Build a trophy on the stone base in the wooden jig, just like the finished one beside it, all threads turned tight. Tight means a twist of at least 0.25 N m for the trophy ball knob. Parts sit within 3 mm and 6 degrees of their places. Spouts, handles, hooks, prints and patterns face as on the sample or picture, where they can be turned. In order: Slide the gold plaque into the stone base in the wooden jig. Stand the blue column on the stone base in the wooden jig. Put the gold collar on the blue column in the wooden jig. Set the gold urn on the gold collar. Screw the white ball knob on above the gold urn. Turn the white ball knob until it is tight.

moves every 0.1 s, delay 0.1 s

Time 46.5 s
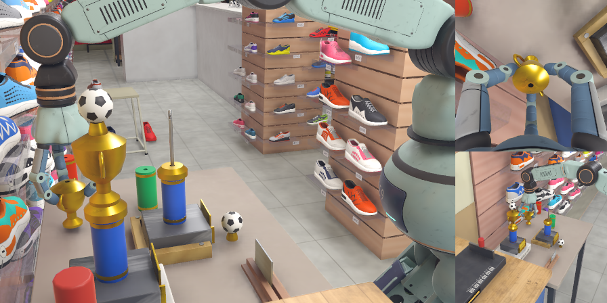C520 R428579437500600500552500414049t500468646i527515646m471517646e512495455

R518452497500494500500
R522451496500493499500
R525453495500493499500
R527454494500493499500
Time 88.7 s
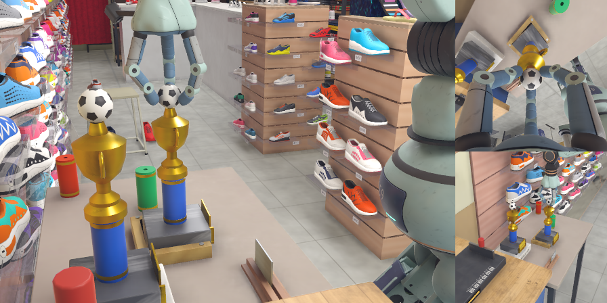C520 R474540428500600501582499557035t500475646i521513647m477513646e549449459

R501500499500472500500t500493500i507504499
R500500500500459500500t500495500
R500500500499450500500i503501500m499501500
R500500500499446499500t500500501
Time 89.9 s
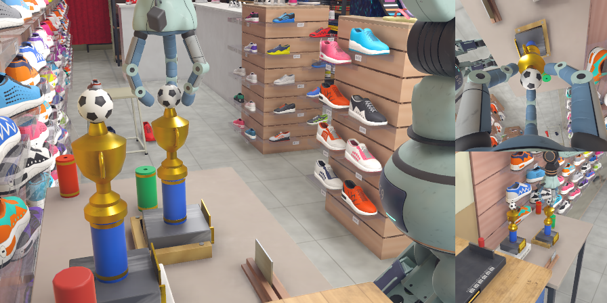C520 R474540427500600500404500530047t500469647i528516646m473516647e550449459

R500500500500445499500
R500500500500445499500
R500500500500444500500
R500500500499444500500
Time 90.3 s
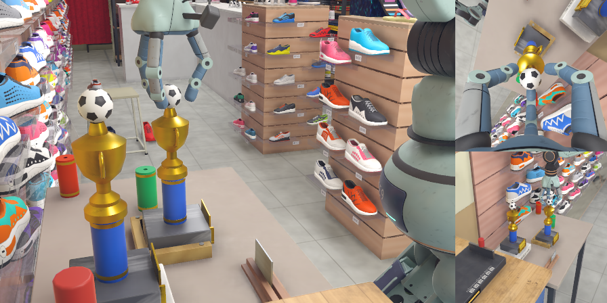C520 R474540427500600501413500450047t500469647i528516646m473516647e550449458

R500500500500444499500
R500500500500445500500
R500500500500444500500
R500500500500444499500
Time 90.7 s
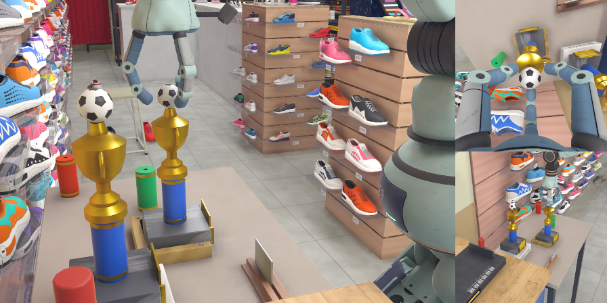C520 R474540427500600500479500402047t500469647i528516646m473516647e550449459

R500500500500445499500
R500500500500445500500
R500500500499445500500
R500500500499445500500
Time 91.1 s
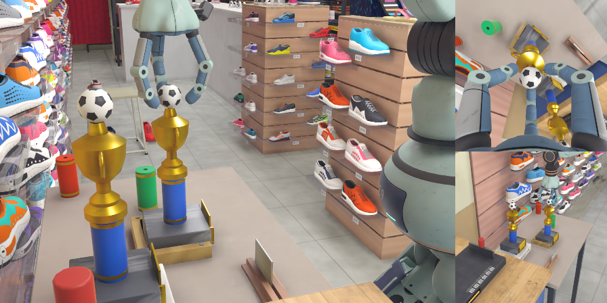C520 R474540427500600500558500419047t500469647i528516646m473516647e550449459

R500500500500445500500
R500500500500444500500
R500500500500446499500
R500500500500453500500
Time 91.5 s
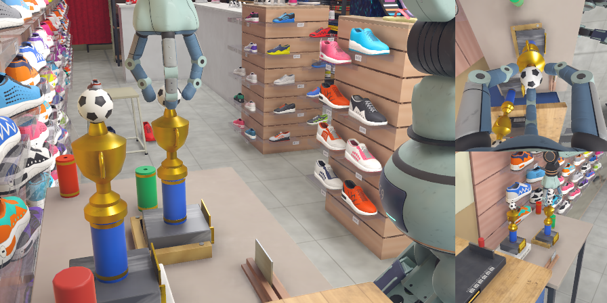C520 R474540427500600500599500487047t500469647i528516646m473516647e549449459

R500500500500464500500
R500499500500480500500
hold
R500500500
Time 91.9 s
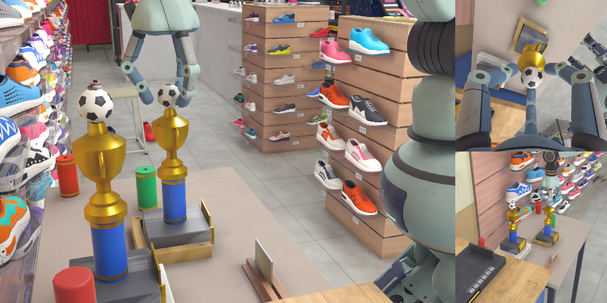C520 R474540427500600501598500521047t500469647i528516646m473516647e550449459

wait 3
Rt500506500i496498500m505497500
hold
Rt500506500i496498500
Rt500506500i496498500m505497500
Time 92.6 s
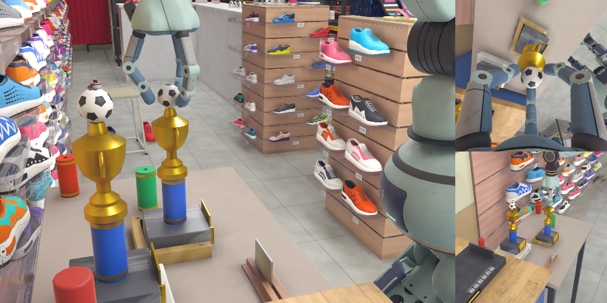C520 R474540427500600500598500521039t500474647i525515646m476514647e550449459

Rt500506500i496498500m505497500
Rt500501499i496497500
Rt500503499i500499500m501499500
R500500500500503500500t500515494i485491493m515491492
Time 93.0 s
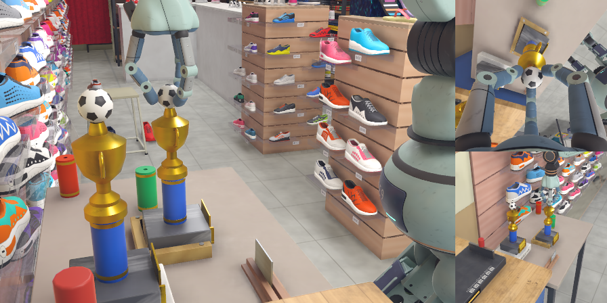C520 R474540427500600500598500521033t500476647i523513647m480512647e550449459

R500500500500514500500t500527487i471483482m529483481
R500500500500526500500t500534479i462478470m537478469
R501500501500538500500m536479471
R501499500500548500500t500532480i463479472
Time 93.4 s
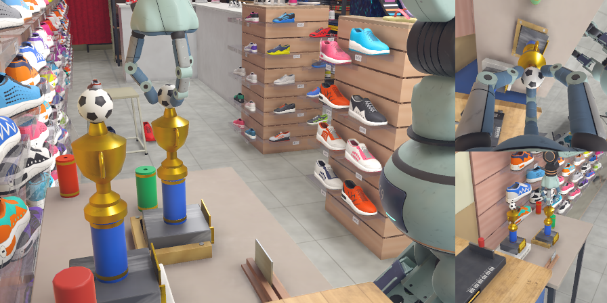C520 R474540427500600500600500494029t500479646i521513646m482511646e549449459

R501499500500552500500
R500499500500552500500i463478472
R500499500501552500500
R500499499501552500500
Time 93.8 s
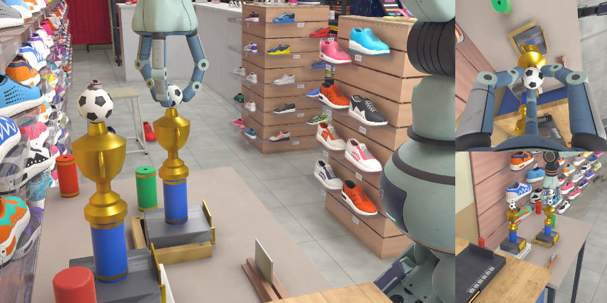C520 R474540428500600500568500426029t500479646i521513646m482511646e549449459

R500499499500553501500
R500499499500553501500
R500499500500552500500
R500500500500552500500
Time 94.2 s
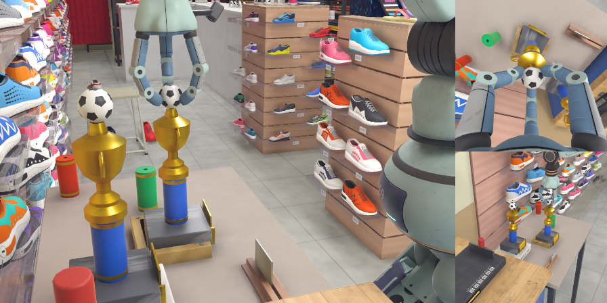C520 R474540427500600500496500400029t500479646i522513646m482511646e549449459

R500500499500552500500
R500499499500551500500
R499500499501543500500
R499500499501533501500
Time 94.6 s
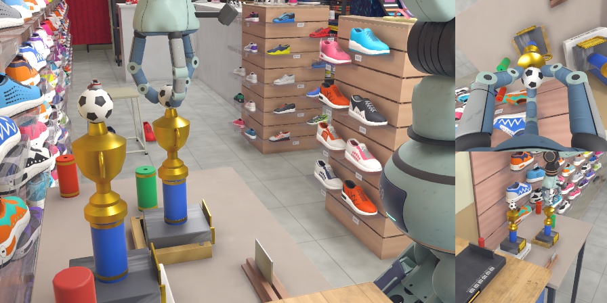C520 R474540428500600500428500430029t500479646i522512646m482511646e549449458

R500499499500528501500
R500500500500528500500
R499500500500528500500t500531481i462479472m535478472
R499499499500527500500
